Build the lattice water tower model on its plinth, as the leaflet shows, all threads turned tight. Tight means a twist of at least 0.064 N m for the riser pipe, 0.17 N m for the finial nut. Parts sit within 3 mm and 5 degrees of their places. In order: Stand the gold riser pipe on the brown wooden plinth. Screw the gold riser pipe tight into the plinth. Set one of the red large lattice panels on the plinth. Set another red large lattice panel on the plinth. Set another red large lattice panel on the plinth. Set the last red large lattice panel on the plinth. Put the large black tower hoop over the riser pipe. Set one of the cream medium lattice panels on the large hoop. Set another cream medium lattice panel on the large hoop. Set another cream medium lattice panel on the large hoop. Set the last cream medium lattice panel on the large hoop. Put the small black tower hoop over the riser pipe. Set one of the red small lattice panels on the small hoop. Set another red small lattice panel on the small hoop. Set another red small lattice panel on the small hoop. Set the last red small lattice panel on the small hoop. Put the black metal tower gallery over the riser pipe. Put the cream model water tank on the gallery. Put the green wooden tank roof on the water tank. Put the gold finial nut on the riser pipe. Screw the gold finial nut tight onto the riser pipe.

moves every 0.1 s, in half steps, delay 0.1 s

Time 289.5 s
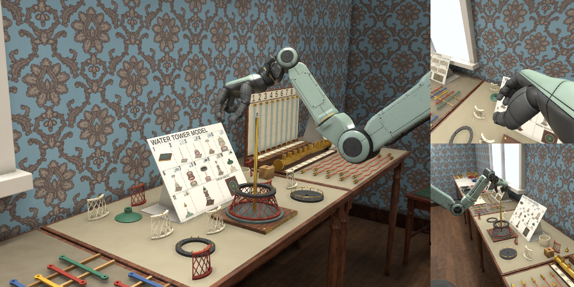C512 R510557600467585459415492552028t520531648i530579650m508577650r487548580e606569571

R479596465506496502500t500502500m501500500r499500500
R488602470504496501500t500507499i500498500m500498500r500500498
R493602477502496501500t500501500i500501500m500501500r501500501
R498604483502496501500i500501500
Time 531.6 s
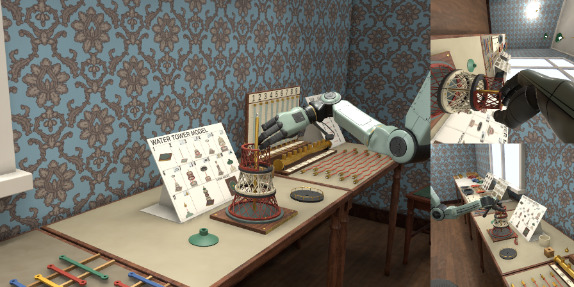C512 R545581628427559534447481417022t520535649i531577650m508575649r487548580e639567562

R506480492489508514500m500505501
R505480494487508513500m499504502
R507480498487508510500m499504502
R515482510488512506500
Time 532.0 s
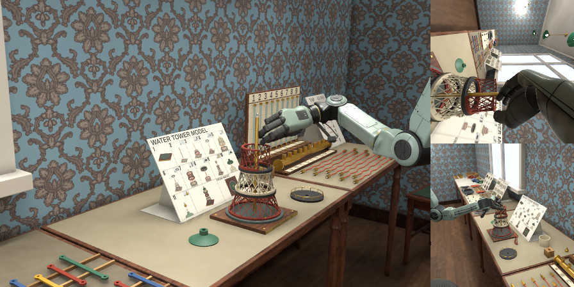C512 R546577627423554533445469423024t520535649i531577650m508578649r487548580e641569559

R521484525487518500500m501500500
R524486534483524499500m501498499
R527492540478526498500m500497499
R523502542475526496500
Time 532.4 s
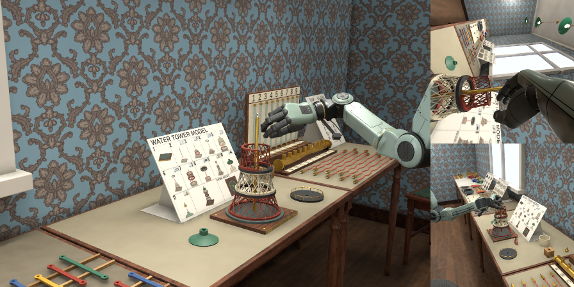C512 R550573631427557537436460435024t520535649i531578650m508580650r487548580e643570557

R516512541475526496500m500499500
R511520540474526494500
R508526538474526494500
R504532534473524496500
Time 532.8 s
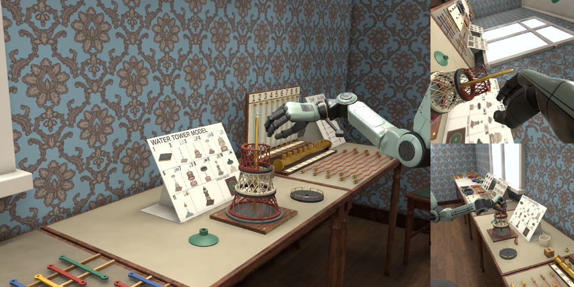C512 R554576641436567538424451458024t520535649i531578650m508578650r487548580e644569559

R501536531473524496500
R498538532473524496500
R496540527473524496500
R496542527474524494500
